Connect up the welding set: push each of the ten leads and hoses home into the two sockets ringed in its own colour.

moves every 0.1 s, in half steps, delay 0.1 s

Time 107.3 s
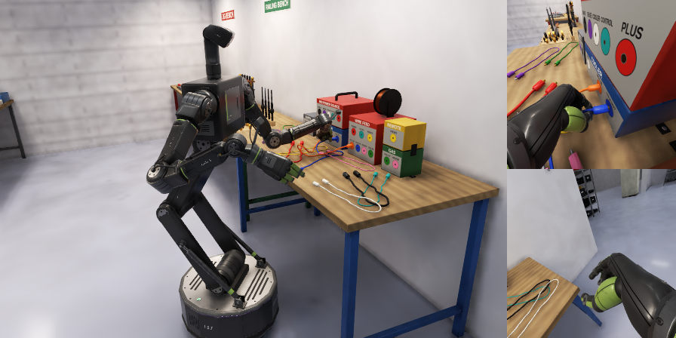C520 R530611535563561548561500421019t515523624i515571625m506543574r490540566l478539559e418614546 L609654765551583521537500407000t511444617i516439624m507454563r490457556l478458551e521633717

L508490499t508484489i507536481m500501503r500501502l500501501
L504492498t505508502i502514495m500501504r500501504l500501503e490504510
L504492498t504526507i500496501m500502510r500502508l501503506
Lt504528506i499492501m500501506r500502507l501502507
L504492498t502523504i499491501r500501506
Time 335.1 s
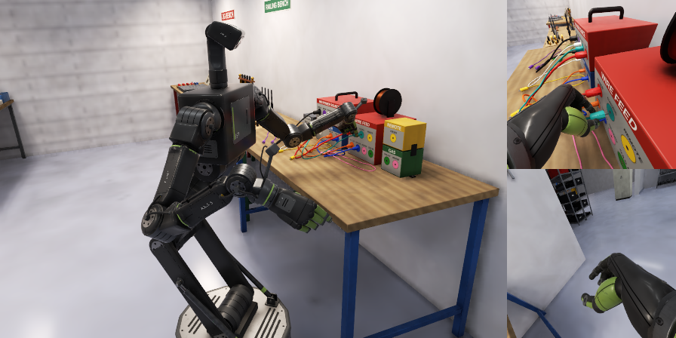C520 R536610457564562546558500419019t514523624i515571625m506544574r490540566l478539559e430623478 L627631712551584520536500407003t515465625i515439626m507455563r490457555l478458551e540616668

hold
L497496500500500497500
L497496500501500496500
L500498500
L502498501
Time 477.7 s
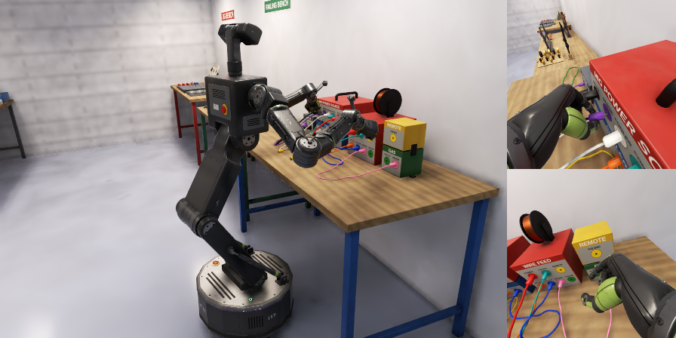C520 R620612652500562579600500500019t515523624i515571625m506543574r490540566l479539560e542603561 L598621803549586514528500404004t515466624i516441625m507454562r490457556l478458551e509604757

L493500500t503479492i504522490
L490500500t504475490i505525488
L490502500t503483494i503518493r500500499
L493502502t503486495i500515494
hold
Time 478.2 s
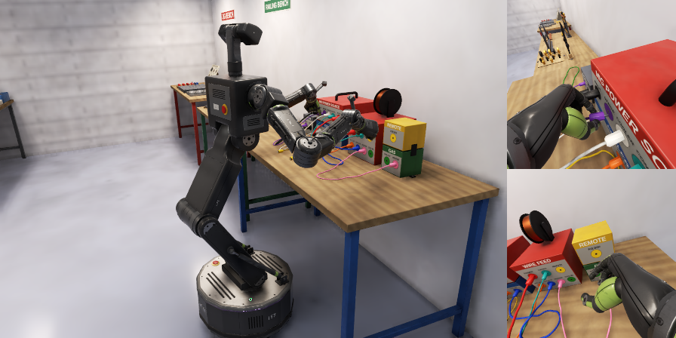C520 R620612652500562579600500500019t515523624i515571625m506543574r490540566l479539560e542603561 L597621802549586514527500404004t515467624i517441625m507454562r490456556l478458551e508606757

hold
L497498500
hold
L497498500501498498500
L497496500504490495500
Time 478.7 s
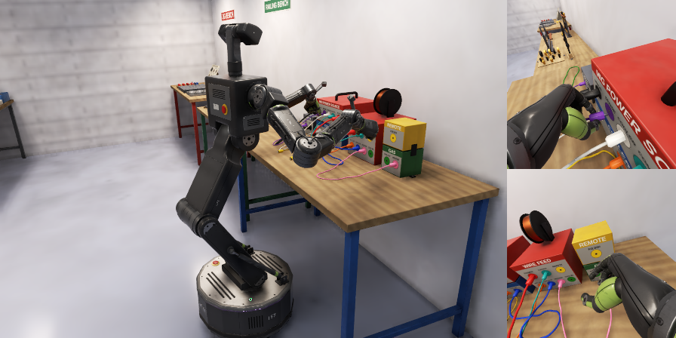C520 R620612652500562579600500500019t515523624i515571625m506543574r490540566l479539560e542603561 L597621803549586514528500404005t516467624i516441625m507454562r490457555l478458550e508606758

L498496499504484491500
L500496500503488492500
L500498500
L502496501
L503496502
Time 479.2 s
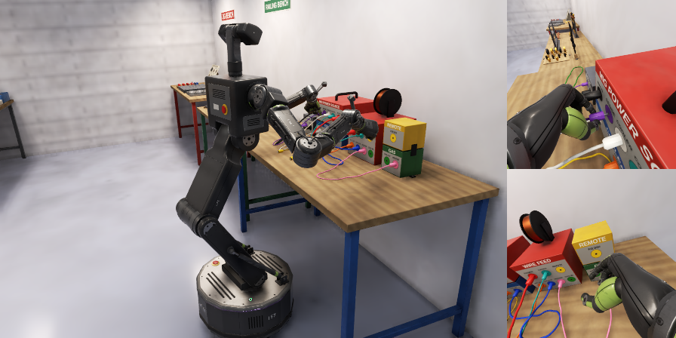C520 R620612652500562579600500500019t515523624i515571625m506543574r490540566l479539560e542603561 L597621803551583520536501407005t516467624i516441625m507454562r490457555l478458550e509606756

hold
hold
Lt504481494i503518493r500500501
Lt503483495i502516494
Lt504478492i503521491
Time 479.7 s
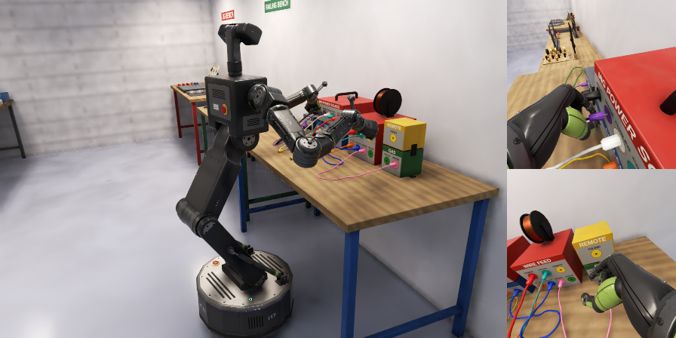C520 R619612652500562579600500500019t515523624i515571625m506543574r490540566l479539560e542603561 L598621803551583520536501407005t515467624i517441625m507454562r490457555l478458550e510605756

L503498500t505475490i504525489
L504498501t505472488i505527487
L507498500t506469485i506530484
L512500501t507468485i507532483
L513500502t507468485
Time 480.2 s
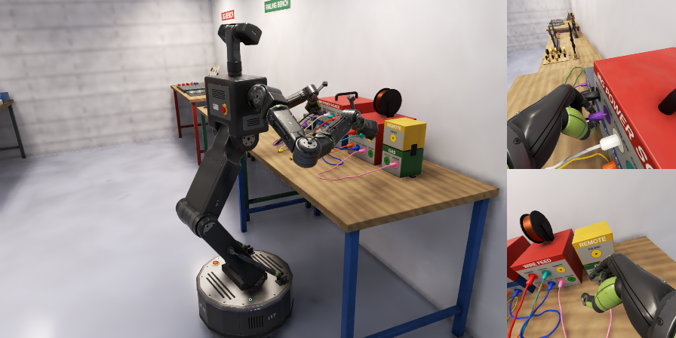C520 R619612652500562579600500500019t515523624i515571625m506543574r490540566l479539560e542603561 L598621803551583520536501407004t514466623i516441625m507454562r490457556l478458551e511604755

L512498501
hold
hold
hold
L512498501
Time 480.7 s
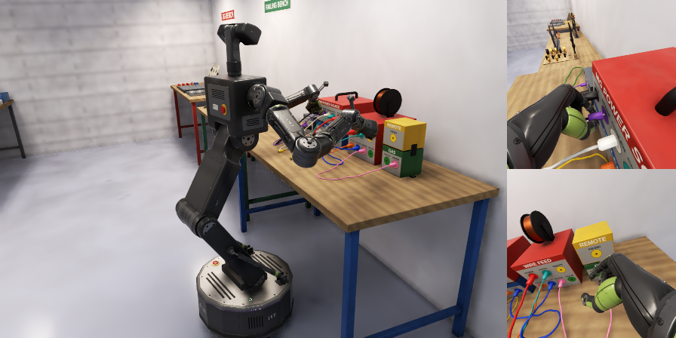C520 R619611652500561579600500500019t515523624i515571625m506543574r490540566l479539560e542603561 L599621803551584521536501407003t514466623i516441625m507454562r490457556l478458551e512603755

L516498499
L517498497
L520498497
L520498500t506469485i507533482
L518500499
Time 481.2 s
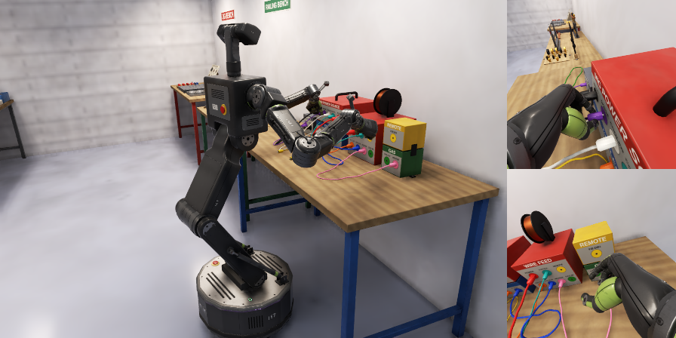C520 R619611652500562579600500500019t515523624i515571625m506543574r490540566l479539560e542603561 L600621804551584521537501407003t512465623i516440625m507454562r490457556l478458551e513602755

L517500497
hold
Lt509465482i508538477
L510500497t510460476i510544471
L506498499t508467483i508536480
L500498500t502489496i502514495
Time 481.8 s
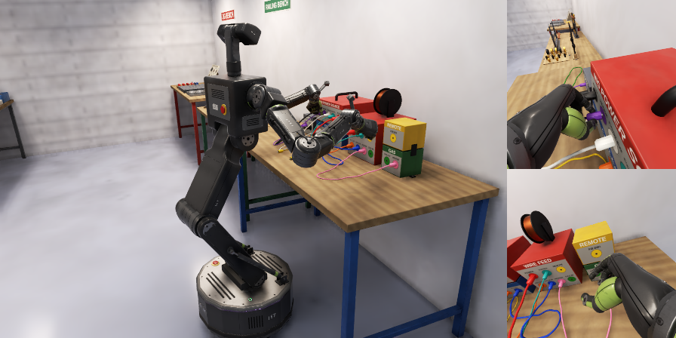C520 R619611652500562579600500500019t515523624i515571625m506543574r490540566l479539560e542603561 L600621803551583521537501407002t511463622i515439625m507454562r490457556l478458551e513602754

L497498500t500502500i500499500
L497498500t500504500i500497500
Lt500505500i500496500
L493498500t503507501i500496499m500502504r500502503l500502504
L487500498i500497500m500503505r500501503l500501503e491504508
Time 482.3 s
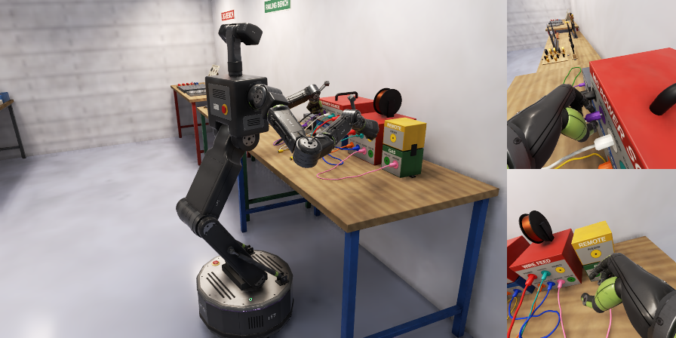C520 R620612652500562579600500500019t515523624i515571625m506543574r490540566l479539560e542603561 L601620803552583520535501406008t511468622i515435625m507454563r490457556l478458551e512603755

L480504497t503504502i500499500m499501508r500502506l501502506
L475504497498502499500m499500506r500501503l501500503
R497498500 L475506494t502501501m500500502l500500503
L478504496499502502500m500500502r500500502l500500502
L487502498499502502500t501500500m500500502
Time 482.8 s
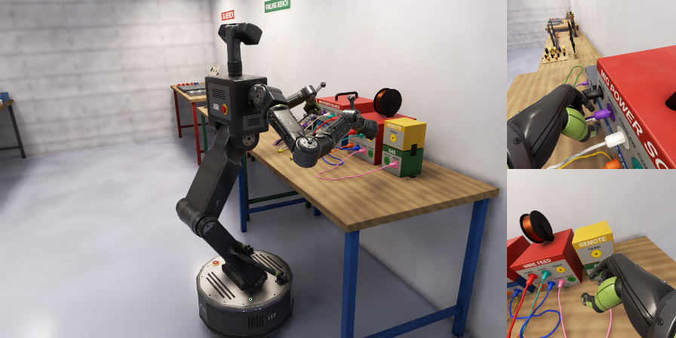C520 R620612652500562579600500500019t515523624i515571625m506543574r490540566l479539560e542603561 L595622802552583519535500406014t514473624i515433625m506457571r490459562l478460557e508607757

Lr500500502
L497498500m500500502r500500502l500500501
Lt500495500i500504500m500500502r500501503l501501502
hold
Lt500495500i500505500
Lt500496500i500505500
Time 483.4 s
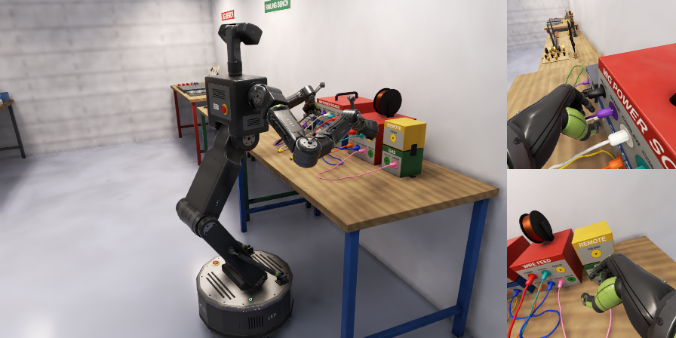C520 R620612652500562579600500500019t515523624i515571625m506543574r490540566l479539560e542603561 L595622802552584518534500406009t515470624i515436625m506457574r490460566l479461560e506608757

Lt500496500i500505500
Lt500496500i500505500
Lt500496500i501504500
Lt501488496i502512496m500500499r500500499l500500499
Lt500498500i500501500m500499500
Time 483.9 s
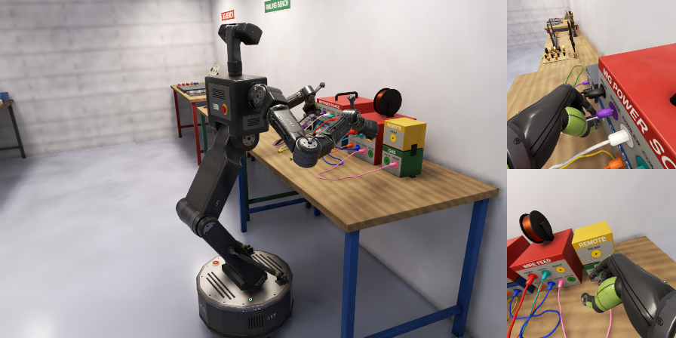C520 R620612652500562579600500500019t515523624i515571625m506543574r490540566l479539560e542603561 L595622802552584518534500406000t515464624i516443626m506457574r490460566l479461560e506608757

Lt501491497i502510497m500500498r500499498l500499498
Lt502485495i503515494m500500497r500500497l501500497
L499494502t502479491i504521490l501500497
L502490501t502478491i504522490m500500497r500500497l501500497
L503492502t503473487i505527486m500500497r500500497
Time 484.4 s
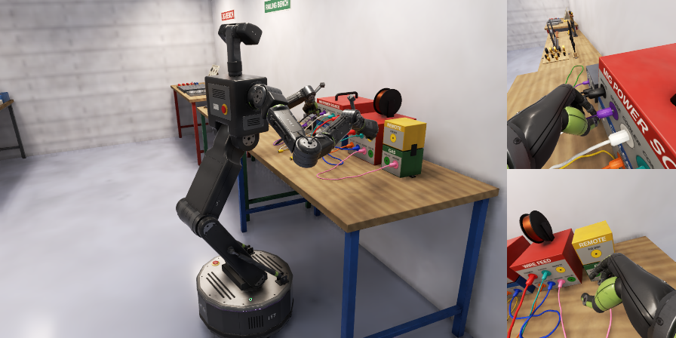C520 R620612652500562579600500500019t515523624i515571625m506543574r490540566l479539560e542603561 L594622802552584518534500406000t516461624i517446625m506457571r491460563l479461557e506608757

L506494502t504469484i506531482m500500497l500500498
L509496502t505465480i508535478m500500497r500500497l500500498
L512496501t506461476i509539473m500500497l500500498
Lt507457472i510542469m500500497r499499497l500499498
Lt507456470i511544467m500500497
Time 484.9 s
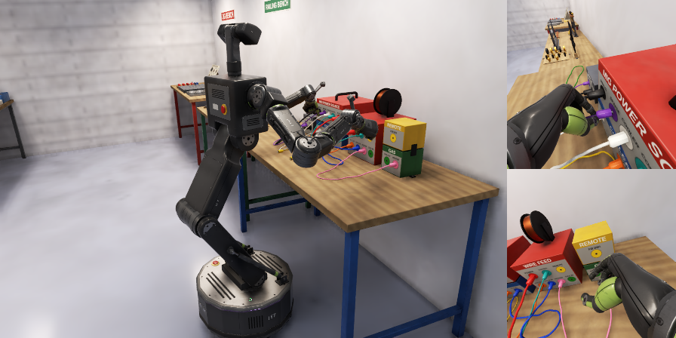C520 R619612652500561579600500500019t515523624i515571625m506543574r490540566l479539560e542602561 L595621802551584519534500406000t515460623i516446625m506456567r491460559l479461554e508607757

Ll500499499
Lm500499498r500499499l500499499
hold
L513498500m500499499r500499499l500499499
L514498498r500499499
L517498497r500498499
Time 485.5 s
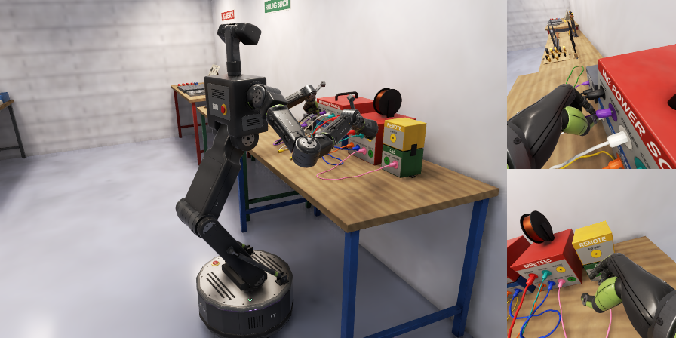C520 R619611652500561579600500500019t515523624i515571625m506543574r490540566l479539560e542602561 L595621802551584519535500406000t515458623i516444625m507455563r490459557l478459551e508606757

L520498500
L522498501
L523496502
hold
hold
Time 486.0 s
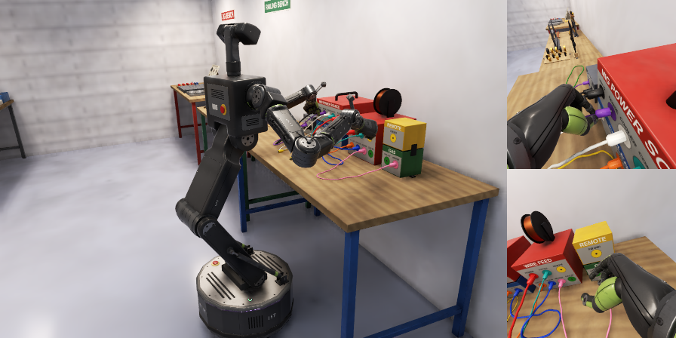C520 R619611652500561579600500500019t515523624i515571625m506543574r490540566l479539560e542602561 L595622802550584519535500406000t515457623i516444625m507455563r490457556l478458551e509606756

hold
L516500502
L509502502
L509504504
L512502504
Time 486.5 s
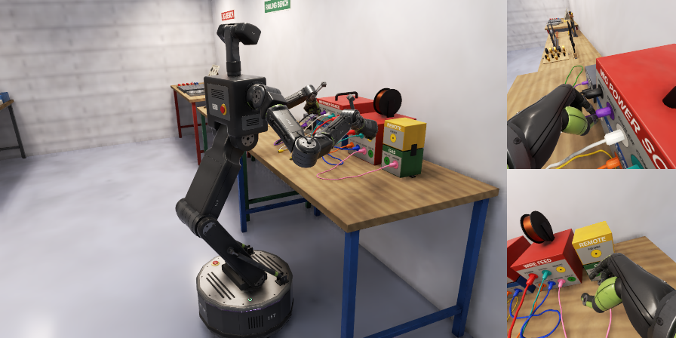C520 R619612652500561579600500500019t515523624i515571625m506543574r490540566l479539560e542602561 L596622802551584519534500406000t515457623i516444625m507455563r490457556l478458551e509606756

L516502505
L521502505
L522502507
hold
hold
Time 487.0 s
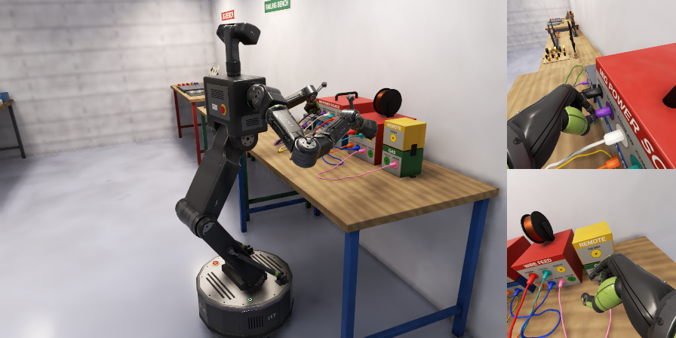C520 R619611652500561579600500500019t515523624i515571625m506543574r490540566l479539560e542602561 L596622802551584519535500406000t515457623i516444625m507455563r490457556l478458551e510605756

L512500504
L506500502
L499500502
L494498498t507459473
L494500498t504470483i507535480m500500502r500501502l500501501
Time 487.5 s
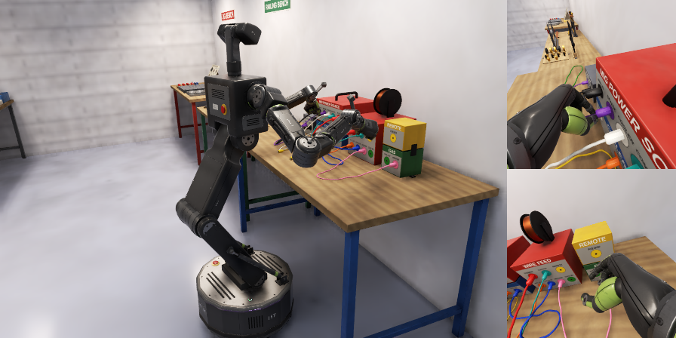C520 R619612652500562579600500500019t515523624i515571625m506543574r490540566l479539560e542602561 L596622801551584519534500406000t515457623i516444625m507455563r490457556l478458551e508607756

Lt501497497i502509495m500501507r500501503l500501503
Lt500520502i499488500m500501506r500502508l501503506
Lt499522502i498483501m500501508r500501505l501502507
Lt499521503i498481502
Lt500508501i499492501r500500502
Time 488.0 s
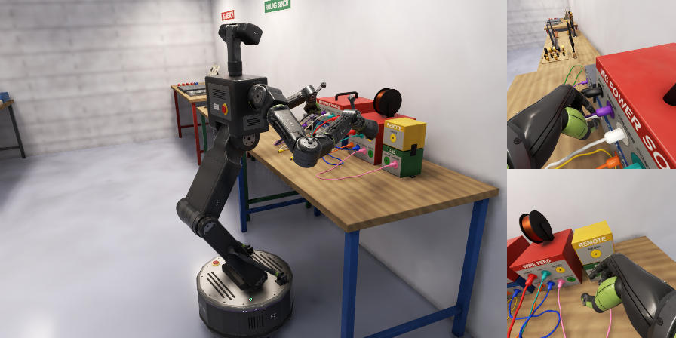C520 R620612652500562579600500500019t515523624i515571625m506543574r490540566l479539560e542603561 L596622801552584518534500406009t515470623i516436625m507456570r490459562l479461557e508608756

Lt500501500i500499500m499500502l500500501
L494496501i500502500r500500502
L487488498i500502500m500500501r500500502
L475476494
L450462483r500501501
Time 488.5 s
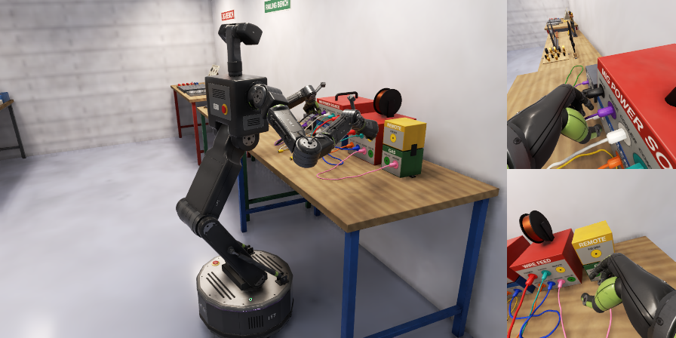C520 R620612652500562579600500500019t515523624i515571625m506543574r490540566l479539560e542603561 L595621801552584519534500406020t515477624i515428626m506457574r490459565l478461559e507608757

L425454480500504500500e459526522
L411462496498520506500e437528541
L410474518496538512500t500506500i500494500e421522553
L418484537497552515500t500514500i500487500
L427488548498560516500i500488500
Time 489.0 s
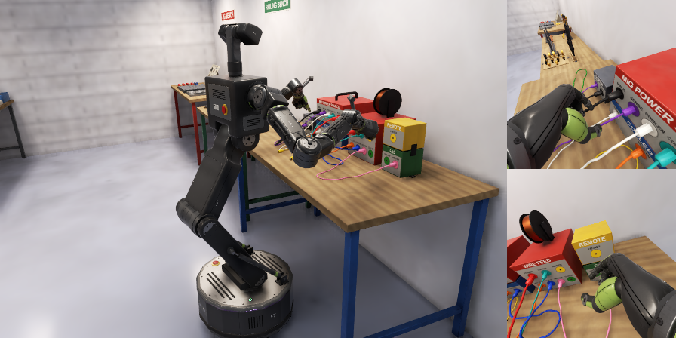C520 R619612652500561579600500500019t515523624i515571625m506543574r490540566l479539560e542603561 L576612799551586510520500402021t515478624i515428626m506457574r490460566l478461559e493614765

L433490550500562517500t500508500
L437488548503562517500
L437490548505562516500
L437492548505562516500
L437496548508562516500
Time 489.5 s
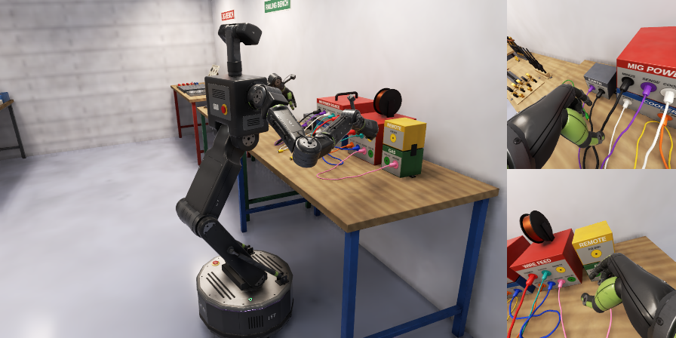C520 R620612652500562579600500500019t515523624i515571625m506543574r490540566l479539560e542603561 L558610811535593487464500407039t515491624i515416626m506457574r490460566l478461559e472611779

L440496548509562514500
L440496545510562513500
L440494545513562510500
L439496542514562508500
L441498539514558508500
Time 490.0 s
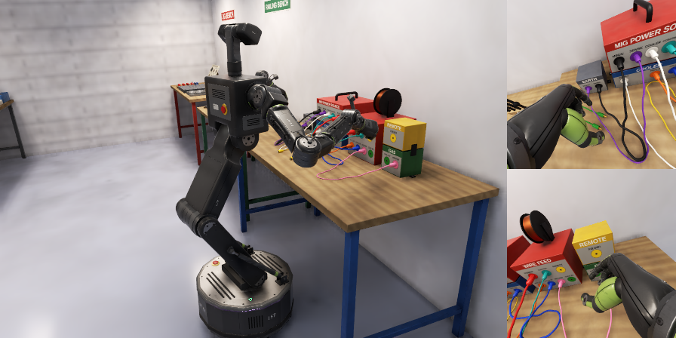C520 R619612652500562579600500500019t515523624i515571625m506543574r490540566l479539560e542603561 L541609824513597482419500442040t515491624i515416626m506457574r490460566l478461559e459602787

L451498533512550507500
L461498526512540504500
L471498519509528502500
L483498510504516501500
L492498504502508501500
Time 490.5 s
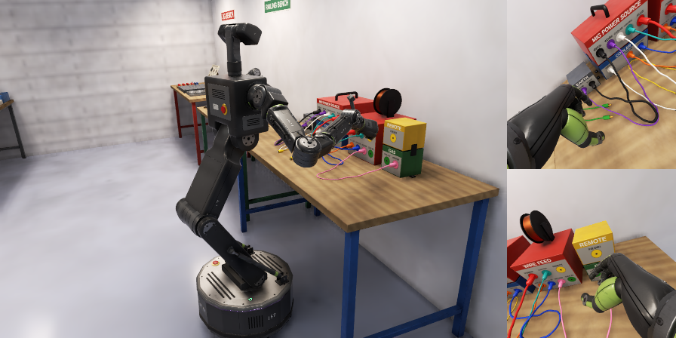C520 R619612652500562579600500500019t515523624i515571625m506543574r490540566l479539560e542603561 L529609833502599489402500480040t515491624i515416626m506457574r490460566l478461559e455595790

L496498499
hold
hold
L498498499
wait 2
L500496497
hold
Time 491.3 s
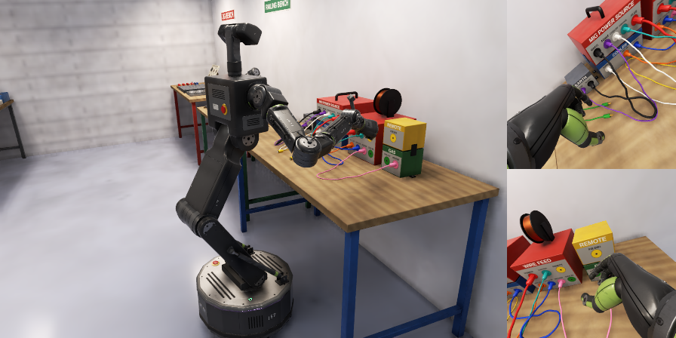C520 R619612652500562579600500500019t515523624i515571625m506543574r490540566l479539560e542603561 L528609833502599490401500484040t515491624i515416626m506457574r490460566l478461559e455594790

L500498497
hold
hold
B500502499
B500506497
B499513494
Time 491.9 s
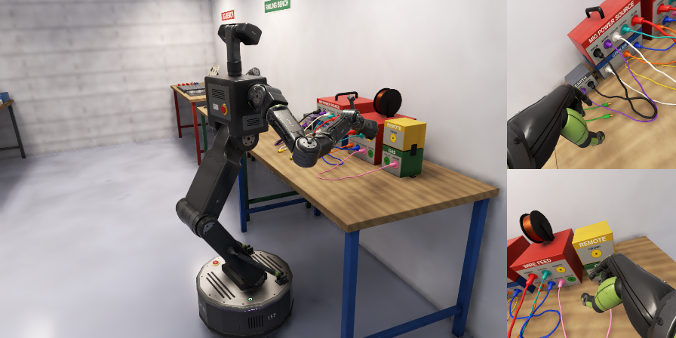C520 R619612652500562579600500500019t515523624i515571625m506543574r490540566l479539560e542603561 L528609833501599490401500484040t515491624i515416626m506457574r490460566l478461559e455595791

B499520491
B498527487
B498534484
B498540482
B498544480
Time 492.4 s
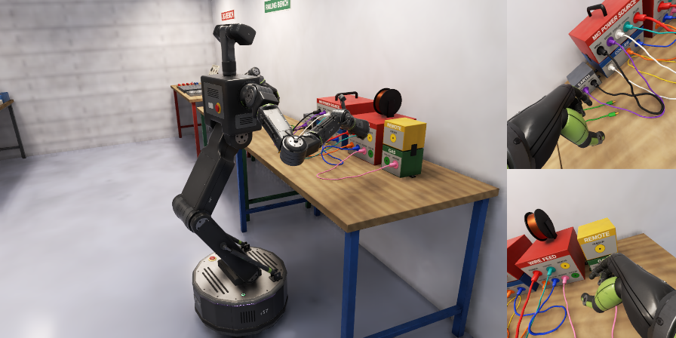C520 R611612657504562579600500495019t515523624i515571625m506543574r490540566l479539560e531603568 L528609842501599490401500488040t515491624i515416626m506457574r490460566l478461559e453595801

B498549477
B498554474
B498557473
B498560472
B497563471
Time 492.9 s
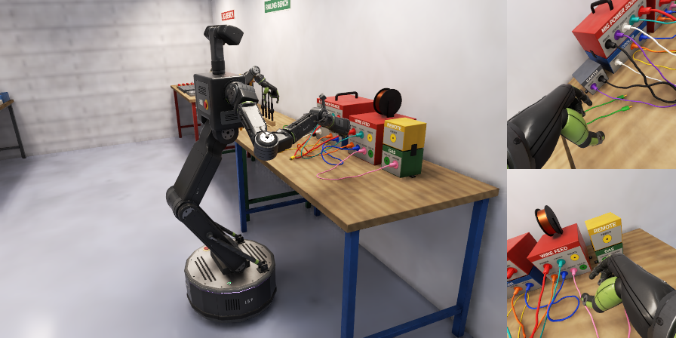C520 R594612668511562578599500486019t515523624i515571625m506543574r490540566l479539560e507603587 L529609860500599490400500498040t515491624i515416626m506457574r490460566l478461559e451595825

B497565469
B498566469
B498566469
B497565469
B497564470
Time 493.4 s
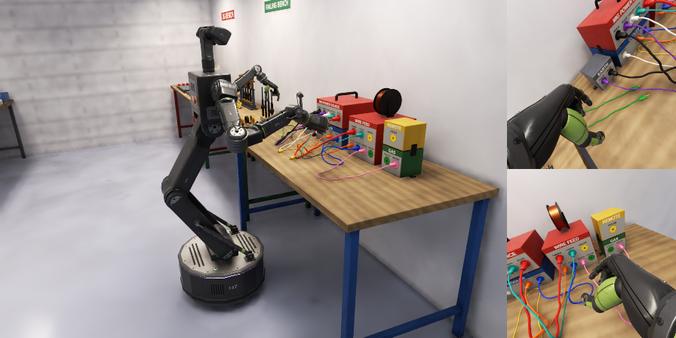C520 R574612685520562576597500475019t515523624i515571625m506543574r490540566l479539560e479603613 L532609883499599490400500509040t515491624i515416626m506457574r490460566l478461559e450595857

B498562471
B498559472
B498556474
B498552476
B498547478
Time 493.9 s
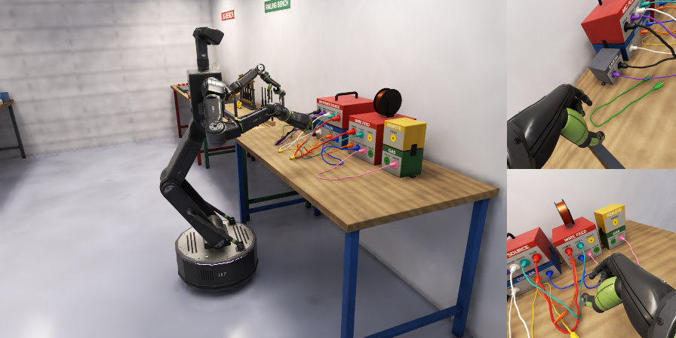C520 R558612702528562574593500464019t515523624i515571625m506543574r490540566l479539560e456603641 L537609903498599490402500520040t515491624i515416626m506457574r490460566l478461559e454595886

B498542480
B498537483
B498530485
B499524489
B499517492
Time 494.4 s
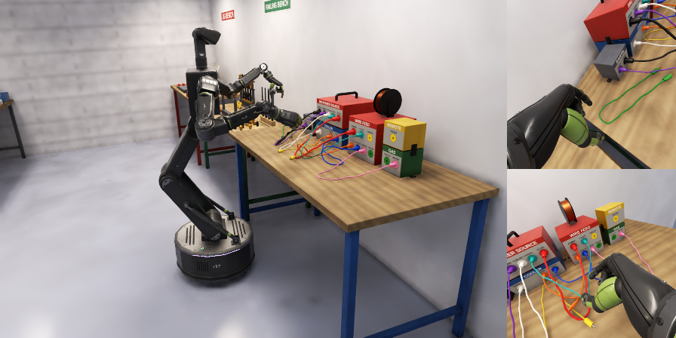C520 R549611713533562571591500458019t515523624i515571625m506543574r490540566l479539560e442603661 L541609915497599490404500526040t515491624i515416626m506457574r490460566l478461559e457595905

B499510495
hold
hold
hold
hold
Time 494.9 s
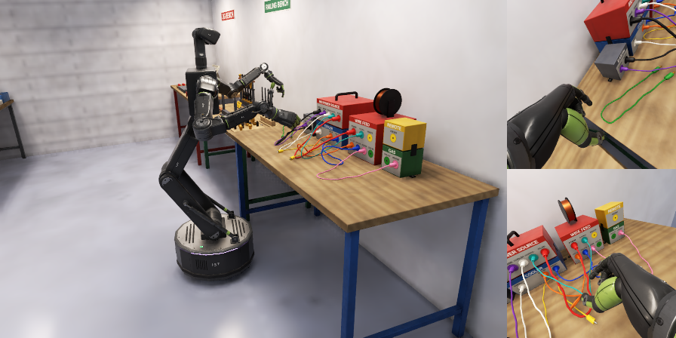C520 R548612714534562571590500457019t515523624i515571625m506543574r490540566l479539560e439603665 L542609917497599490404500528040t515491624i515416626m506457574r490460566l478461559e458595910

hold
L498502503
L502512504
L507528508
L515556513500498500500
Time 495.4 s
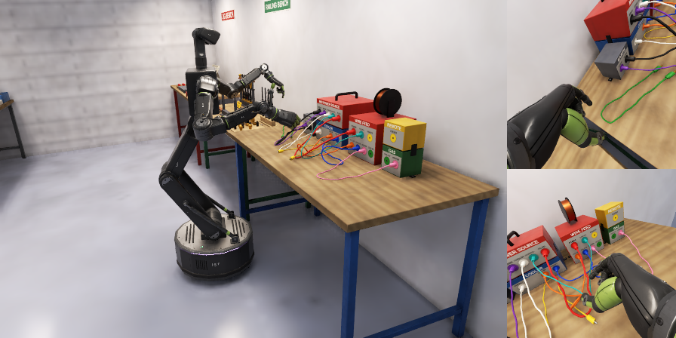C520 R548612715534562571590500457019t515523624i515571625m506543574r490540566l479539560e439603665 L543611918497599490404500528040t515491624i515416626m506457574r490460566l478461559e458595909

L521578518
L522580521500498500500
L517568520
L512548514501498498500
L507526508
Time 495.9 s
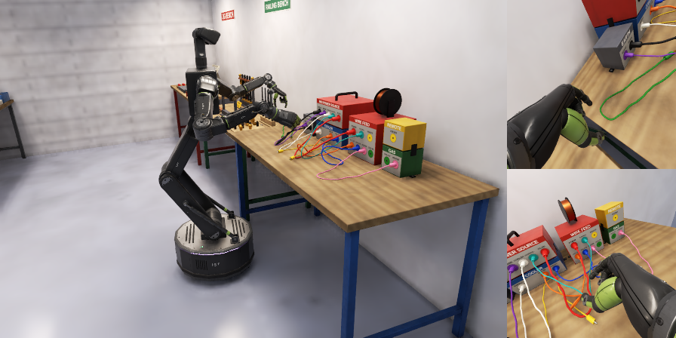C520 R548612715534562571590500457019t515523624i515571625m506543574r490540566l479539560e439603665 L548631923497599489403500526040t515491624i515416626m506457574r490460566l478461559e461599906

L502510501
hold
hold
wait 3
Lt500502500i500496500
Lt500509501i500489500
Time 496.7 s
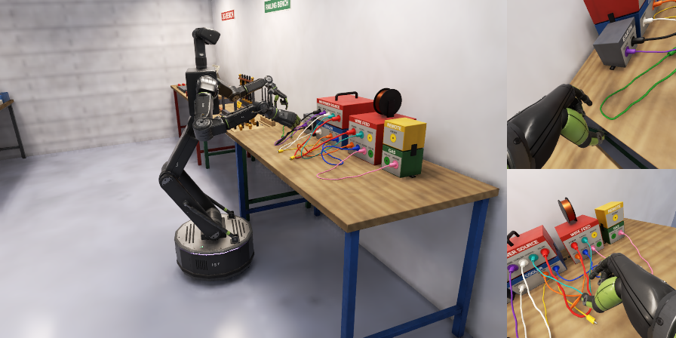C520 R548612714534562571590500457019t515523624i515571625m506543574r490540566l479539560e439603665 L549633923497599490403500525040t515491624i515416626m506457574r490460566l478461559e462600905

Lt500516500i500483499
Lt500518499i500483498
hold
Lt500506499
hold
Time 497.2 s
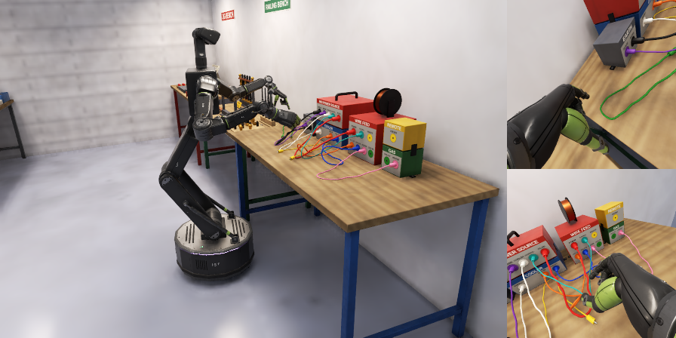C520 R548612714534562571590500457019t515523624i515571625m506543574r490540566l479539560e439603665 L549633923497599490403500525070t515511623i515395624m506457574r490460566l478461559e462600905

hold
Lt500493502i500505502
L500500500t500485502i500511502
L500502500i500511501
L498504499i500512497
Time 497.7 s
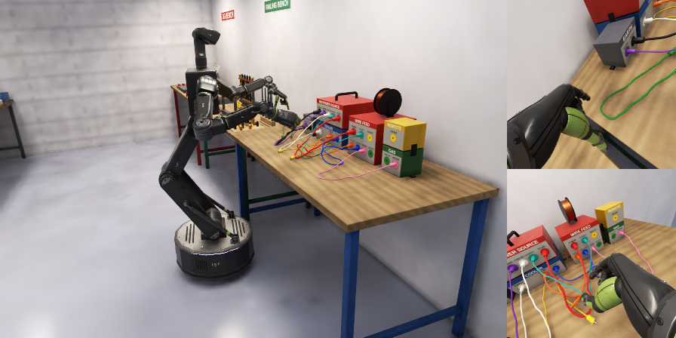C520 R548612714534562571590500457019t515523624i515571625m506543574r490540566l479539560e439603665 L549633923497599490403500525059t514503625i515403626m506457574r490460566l478461559e462600905

L498508499i500510491
L498510499i501514482
L498512499t500500497i501511485
L498514499t500496493i501510492
L500516497t500491486i501510498
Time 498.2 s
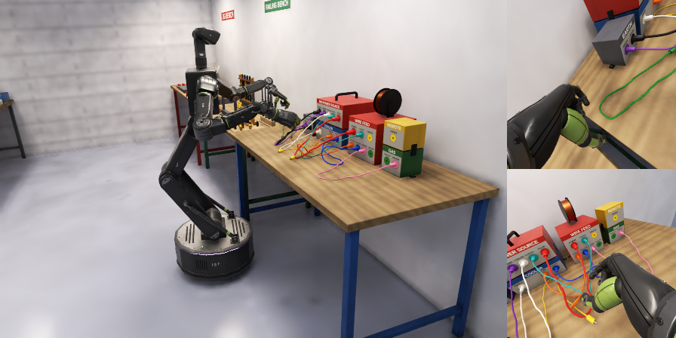C520 R548612714534562571590500457019t515523624i515571625m506543574r490540566l479539560e439603665 L549636923497599490403500525041t515496624i516423608m506457574r490460566l478461559e462600905

L500518497t501489483i502512500
L500520497t501490488i501505500
L500522497t501490494i500505500
L501526496t501489498i500502500
L501528496t501489499
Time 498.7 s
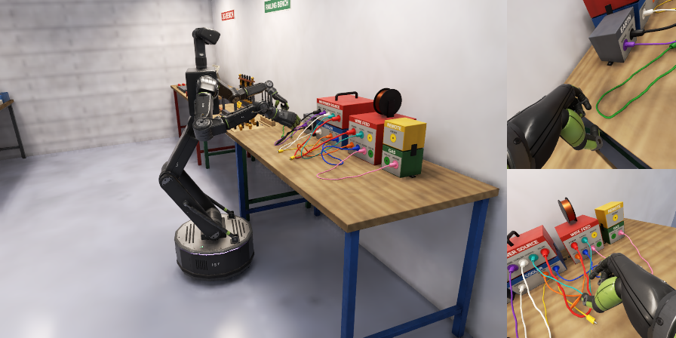C520 R548612714534562571590500457019t515523624i515571625m506543574r490540566l479539560e439603665 L550642922497599490403500525019t516479607i517435608m506457574r490460566l478461559e462602903

L500530497t501496500
L500532497t500498498i501508497m500500498r500500499l500499499
L501536496t500501500i500501500m499500500r499500500l501500500
L502536497t500498500i500501500
L502534497t501489497i501507497m500500499r500500499l500500499
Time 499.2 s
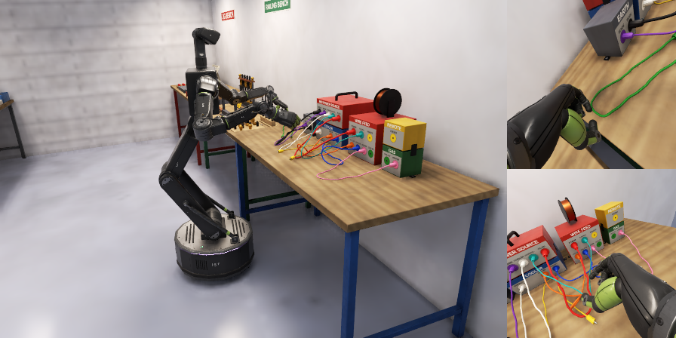C520 R548612714534562571590500457019t515523624i515571625m506543574r490540566l479539560e439603665 L550652922497599490403500525010t517472606i518439607m506457574r490460566l479461559e463605901

L501530496t501498501i500498501m501500500r500500501l500500501
L500522497m500500501l500500501
L498514499t500504502i499494502r500500501
hold
hold
